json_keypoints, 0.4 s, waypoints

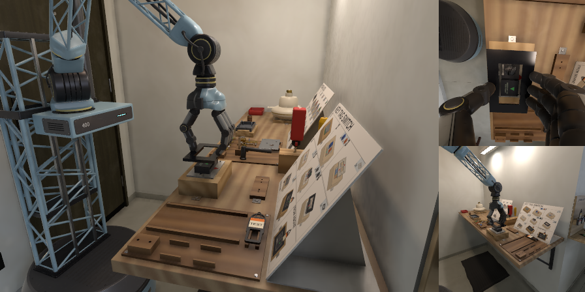R 708 -95 125, 1 -1 -100, 99 13 1, 67, tips 0 -47 176, 30 44 178, 0 44 178, -30 43 178. Base. Camera 1051 -843 384, -36 88 -30, 93 37 -1
{"arm": {"points": [706.9, -93.9, 245.4, 664.9, -100.0, 125.1, 751.1, -89.1, 125.8], "thumb": [0.0, -46.7, 175.8], "index": [30.3, 43.6, 177.9], "middle": [0.0, 43.5, 177.9], "ring": [-30.3, 43.4, 178.4]}, "base": [0.0, 0.0, 0.000]}

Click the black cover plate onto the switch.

{"arm": {"points": [706.7, -94.1, 191.1, 672.2, -99.3, 70.8, 743.7, -90.3, 71.5], "thumb": [0.0, -38.1, 175.0], "index": [30.3, 39.0, 177.4], "middle": [0.0, 38.7, 177.2], "ring": [-30.3, 39.5, 178.0]}, "base": [-0.1, 0.0, 0.000]}
